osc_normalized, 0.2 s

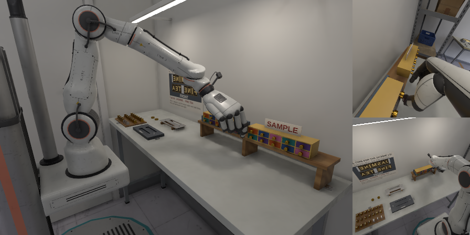R 591 -284 111, 36 -2 -93, -6 -100 0, 27, tips 22 33 177, 21 101 178, 9 62 102, -14 57 91, -31 57 81. Base. Camera -42 -792 405, 53 80 -28, 82 -57 -4

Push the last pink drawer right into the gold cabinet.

[0.016, -0.002, 0.000, 0.000, 0.000, 0.000, 0.61, -0.009, -0.004, -0.001, 0.000, 0.000, 0.000, 0.000, 0.000, 0.000, 0.000, 0.000, 0.000, 0.005, -0.006, 0.004, 0.000, 0.000, 0.000]
